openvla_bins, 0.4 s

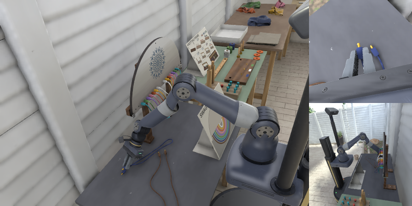R -147 326 1243, -37 91 17, -63 -39 68, 13. Base. Camera 1040, -10 -81 -57

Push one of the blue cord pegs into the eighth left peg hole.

154 123 113 132 148 134 0 128 128 128
